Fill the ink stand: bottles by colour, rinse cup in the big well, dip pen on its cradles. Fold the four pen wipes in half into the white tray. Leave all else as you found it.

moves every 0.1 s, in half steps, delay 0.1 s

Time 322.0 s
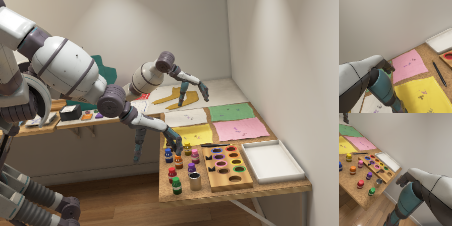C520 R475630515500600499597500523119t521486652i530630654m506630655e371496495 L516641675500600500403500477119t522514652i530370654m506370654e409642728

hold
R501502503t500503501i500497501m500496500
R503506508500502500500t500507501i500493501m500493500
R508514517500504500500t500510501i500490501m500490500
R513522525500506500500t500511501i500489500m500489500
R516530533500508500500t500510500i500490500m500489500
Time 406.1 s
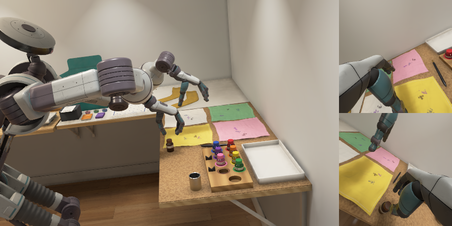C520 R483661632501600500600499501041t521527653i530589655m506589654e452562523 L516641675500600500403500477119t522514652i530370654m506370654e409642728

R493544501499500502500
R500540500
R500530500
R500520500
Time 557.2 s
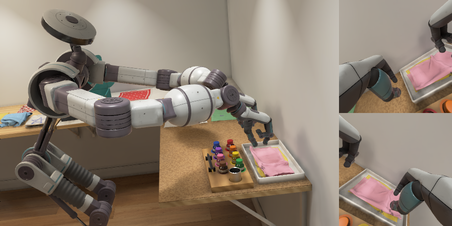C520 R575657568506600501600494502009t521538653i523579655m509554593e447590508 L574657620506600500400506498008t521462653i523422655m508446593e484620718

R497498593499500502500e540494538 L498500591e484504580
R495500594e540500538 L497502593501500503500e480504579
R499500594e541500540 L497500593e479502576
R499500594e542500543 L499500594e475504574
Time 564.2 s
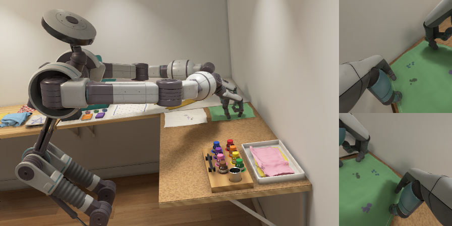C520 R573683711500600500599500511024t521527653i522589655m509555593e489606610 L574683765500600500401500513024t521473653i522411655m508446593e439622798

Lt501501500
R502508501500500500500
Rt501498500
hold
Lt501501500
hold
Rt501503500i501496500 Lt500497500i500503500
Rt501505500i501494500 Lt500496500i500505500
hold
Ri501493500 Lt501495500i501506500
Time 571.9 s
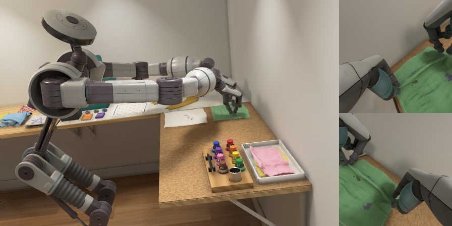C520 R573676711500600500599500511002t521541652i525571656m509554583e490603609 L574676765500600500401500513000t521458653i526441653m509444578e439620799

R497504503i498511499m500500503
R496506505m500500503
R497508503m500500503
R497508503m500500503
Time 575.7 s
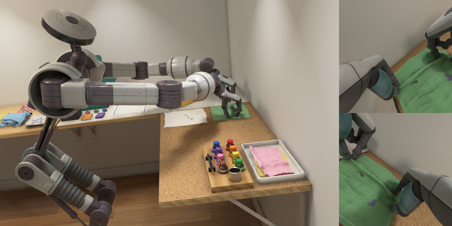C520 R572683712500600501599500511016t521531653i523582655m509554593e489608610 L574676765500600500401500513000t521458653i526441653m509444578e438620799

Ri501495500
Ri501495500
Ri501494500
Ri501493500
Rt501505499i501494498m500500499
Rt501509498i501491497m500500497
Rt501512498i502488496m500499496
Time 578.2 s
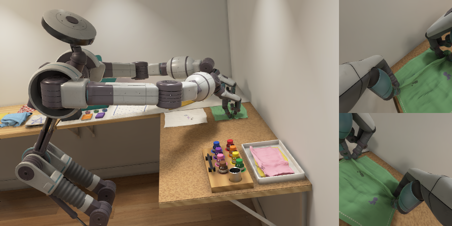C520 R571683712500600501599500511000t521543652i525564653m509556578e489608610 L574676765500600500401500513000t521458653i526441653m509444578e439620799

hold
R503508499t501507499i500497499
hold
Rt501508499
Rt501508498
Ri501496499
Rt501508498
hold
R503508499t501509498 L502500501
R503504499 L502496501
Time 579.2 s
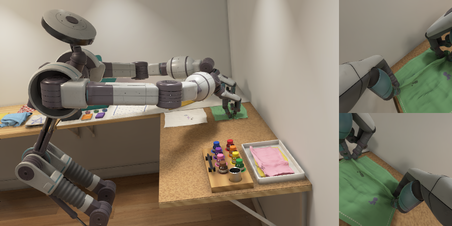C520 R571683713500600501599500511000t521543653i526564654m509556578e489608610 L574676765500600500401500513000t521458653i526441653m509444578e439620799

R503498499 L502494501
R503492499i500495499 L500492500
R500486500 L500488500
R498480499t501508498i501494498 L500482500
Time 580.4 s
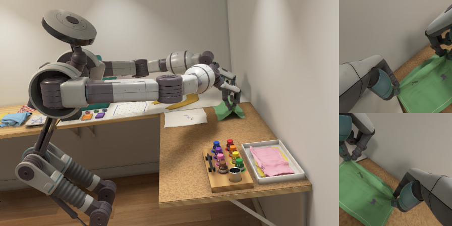C520 R572670712500600500599500511000t521545653i525565655m509556578e490601608 L574664765500600500401500513000t521458653i526441653m509444578e439617800

R500460500 L501468498
R500458500 L501466498
R500458500 L498468499
R498460499 L498470499
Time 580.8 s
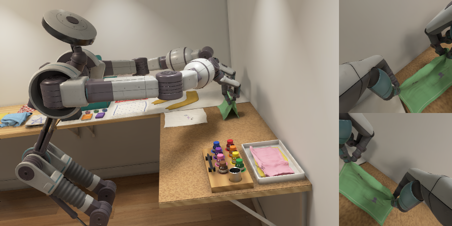C520 R572661712500600500599500511000t521545653i525565655m509556578e490597607 L574657765500600500401500513000t521458653i526441653m509444578e439614800

R500462500 L500470500
R500466500e500476500 L502472501e504484502
R500470500 L502476501
R500472500 L500478500
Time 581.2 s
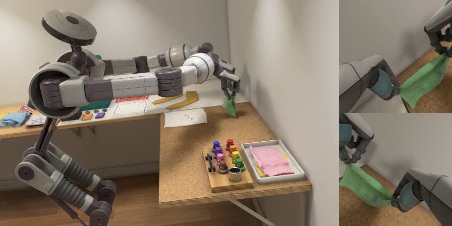C520 R572654712500600500599500511000t521545653i525565655m509556578e491593607 L575651765500600500401500513000t521458653i526441653m509444578e440612800

R500478500 L498482499
R500478500 L500482500
R500480500 L500486500
R500484500 L500488500
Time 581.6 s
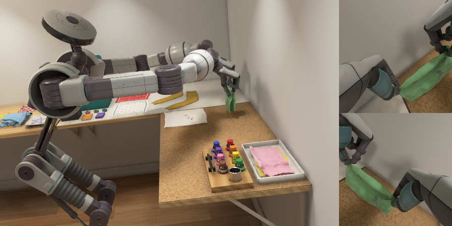C520 R572650712500600500599500511000t521545653i525565655m509556578e491590607 L574648765500600500401500513000t521458653i526441653m509444578e440610800

R500488500 L500490500
R500492500 L500492500
hold
hold
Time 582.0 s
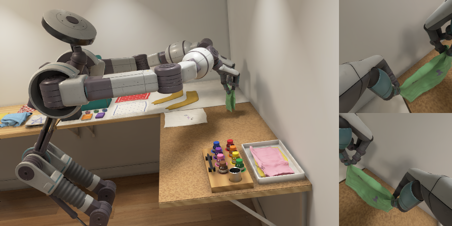C520 R572647712500600501599500511000t521545653i525565655m509556578e491589607 L574646765500600500401500513000t521458653i526441653m509444578e441610800

hold
R500500500
hold
hold
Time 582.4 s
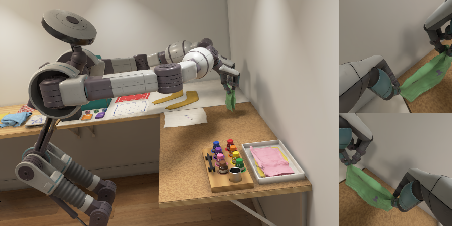C520 R572647712500600500599500511000t521545653i525565655m509556578e491589607 L574646765500600500401500513000t521458653i526441653m509444578e441610800

hold
hold
hold
hold
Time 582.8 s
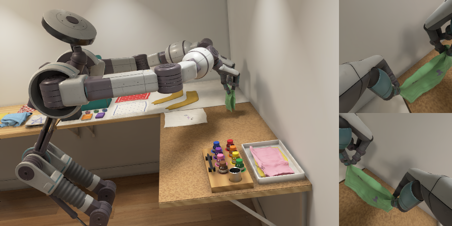C520 R572647712500600500599500511000t521545653i525565655m509556578e491589607 L574646765500600500401500513000t521458653i526441653m509444578e441610800

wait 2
R502500496 L502498496
R501500492 L501496492
R503500484 L502494486
R503498479 L501492478
R505498474499498497500e501492474 L502490472501500498500
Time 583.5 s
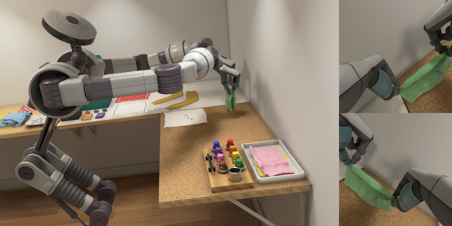C520 R572647710500600500599500511000t521545653i525565655m509556578e491589605 L575645763500600500401500513000t521458653i526441653m509444578e441610800

R504498471 L503488469
R506498463 L503486464499498497500
R507496459501500498500 L504484458499498497500
R508498453 L504484451e516490490
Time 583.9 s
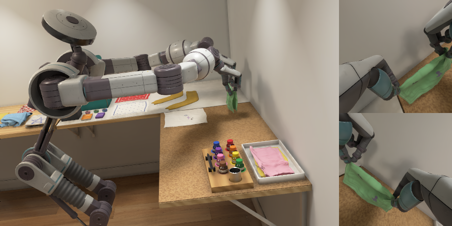C520 R573646704501600500599499512000t521545653i525565655m509556578e491588599 L575642756502600500401502513000t521458653i526441653m509444578e443610798

R509498447499498497500 L506482443499500497500
R510498439500498496500e497496444 L506484437500498496500
R511498432500498496500e495496438 L506490433500498496500
R511498428500498496500e491498432 L506492428501498494500
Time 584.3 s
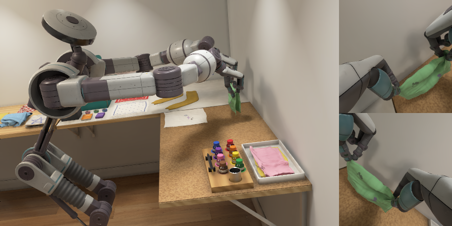C520 R575646694504600500599496513000t521545653i525565655m509556578e490588589 L576639746504600500401504512000t521458653i526441653m509444578e446609796

R510498425501498494500e488500429 L508494424499498493500
R509500423501498494500e486502428 L507498422500498491500
R509502421499498493500e483502426 L507500422500498491500
R510502423499498493500e484502434 L507502422501498492500
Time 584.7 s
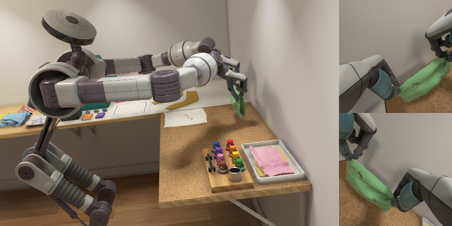C520 R577645677509600500599491515000t521545653i525565655m509556578e488588575 L578638728510600500401510510000t521458653i526441653m509444578e451610791

R510500423500498491500e479502429 L506500424501498494500
R510500423501498492500e479504434 L507500422499498493500
R511498422501498494500e477502435 L506496424500498491500
R509502423501498494500e477504439 L506500424500498491500
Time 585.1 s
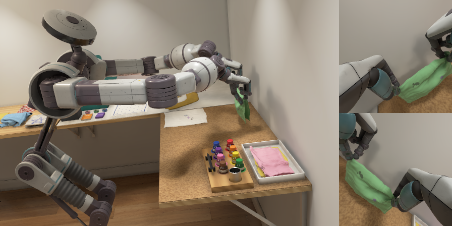C520 R579645661515599500598485516000t521545653i525565655m509556578e484589561 L580638713515599500401515508000t521458653i526441653m509444578e456612785

R509502423499498493500e473504438 L507500422499500493500
R510500423500498491500e472504439 L507502422501498494500
R510500423501498492500e473504444 L507500422501498492500
R510500423501500492500e469506442 L507500422500498491500
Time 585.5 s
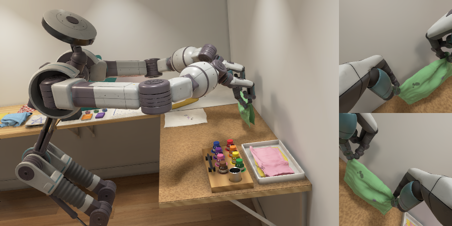C520 R581646645520598500596480518000t521545653i525565655m509556578e479589548 L581638697520598500402520507000t521458653i526441653m509444578e462614778

R510500423501500492500e468506444 L508498424500500491500
R510502425500500491500e470508449 L509502423501500492500
R515500423500500491500e468506450 L512500424500500491500
R515500423500500491500e467506452 L512500424500500491500
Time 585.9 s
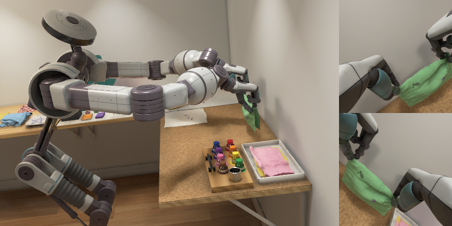C520 R584646629526596500595474518000t521545653i525565655m509556578e472591536 L583638681526597501404526507000t521458653i526441653m509444578e468616769

R515500423500500491500e468506455 L512500424500500489500
R511502426500500491500e469508457 L510502423500500489500
R512500424500500489500e465510456 L512502424500500489500
R513500422500500489500e466506458 L512500424500500489500
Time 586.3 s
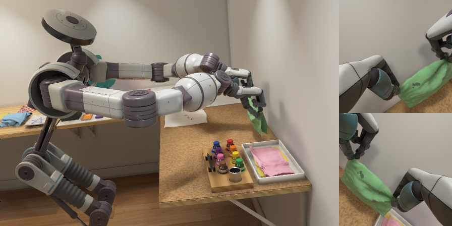C520 R587646614532595500593468518000t521545653i525565655m509556578e466592527 L586638665532595500406532507000t521458653i526441653m509444578e473618758

R515502423500500491500 L513500422500500489500
R515502423501500492500 L512500424500500491500
R514500425502500490500 L512502424500500491500
R513500422500500489500e467506466 L512502424500498489500e519502438
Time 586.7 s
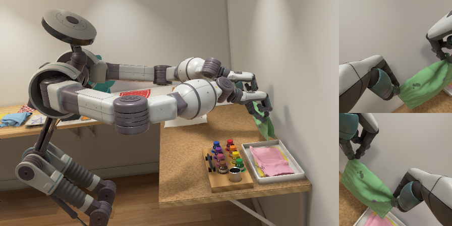C520 R590646598538592501591462518000t521545653i525565655m509556578e459594519 L589638649538592500408538507000t521458653i526441653m509444578e478620746

R512502424500500489500e468500468 L511502422500500489500
R515500423500500489500e469502471 L512500424500500489500
R513502427500500491500 L513502427500500491500
R514500430500500491500 L512498429500500489500
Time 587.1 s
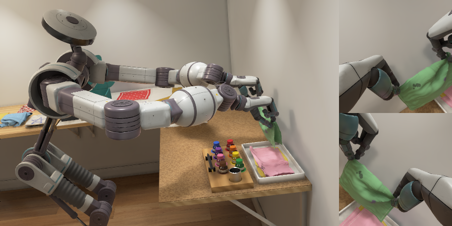C520 R593646582545589501588456518000t521545653i525565655m509556578e452595513 L592638634545589501411545507000t521458653i526441653m509444578e481620733

R513502431500500491500 L513502433500500491500
R514502436501500492500 L514502436500500491500e508500442
R514502440501500492500 L514502440500500491500e509496447
R514502445500500491500 L513504447501500492500e505496450
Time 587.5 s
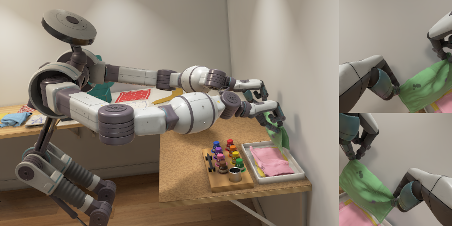C520 R595646569550587501585451518000t521545653i525565655m509556578e447596508 L595638620550587501413550507000t521458653i526441653m509444578e483621721

R515504452499500493500 L513506451501500492500e504500451
R516502455501500494500 L514504454499500493500e503500455
R513508457501500494500 L513506457499500493500
R513508462 L512506464
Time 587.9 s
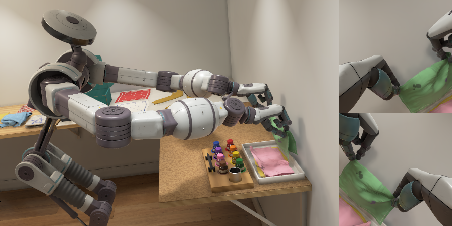C520 R598647560554584501583447518000t521545653i525565655m509556578e445598507 L597639611554584501416553507000t521458653i526441653m509444578e485620710

R512512468500500496500 L510510469500500496500
R511512476500500496500 L511512476500500496500
R508516482 L510514483
R508516488 L508516486
